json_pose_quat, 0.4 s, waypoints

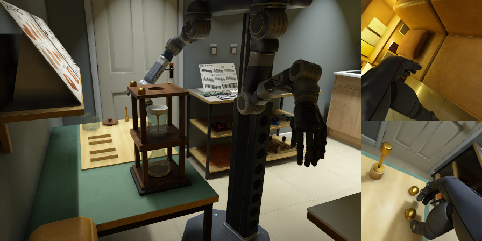R 209 -602 56, 0 0 -100, -45 -89 0, 39, tips 15 20 124, 23 74 125, 7 74 126, -10 40 66, -21 39 60. L 223 480 237, 0 0 -100, -70 -72 0, 96, tips 15 12 123, 21 -106 124, 4 -106 125, -13 -107 122, -28 -104 102. Base. Camera 853 857 547, -51 -80 -32, -85 53 0
{"right": {"position": [0.209, -0.602, 0.056], "rotation": [0.002, -0.972, 0.233, -0.002], "gripper": 0.039, "thumb": [0.015, 0.020, 0.124], "index": [0.023, 0.074, 0.125], "middle": [0.007, 0.074, 0.126], "ring": [-0.010, 0.040, 0.066], "little": [-0.021, 0.039, 0.060]}, "left": {"position": [0.223, 0.480, 0.237], "rotation": [0.002, -0.927, 0.376, 0.001], "gripper": 0.096, "thumb": [0.015, 0.012, 0.123], "index": [0.021, -0.106, 0.124], "middle": [0.004, -0.106, 0.125], "ring": [-0.013, -0.107, 0.122], "little": [-0.028, -0.104, 0.102]}, "base": [0.000, 0.000, 0.000]}

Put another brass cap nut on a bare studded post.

{"right": {"position": [0.209, -0.602, 0.024], "thumb": [0.015, 0.019, 0.124], "ring": [-0.010, 0.041, 0.066], "little": [-0.021, 0.039, 0.059]}}
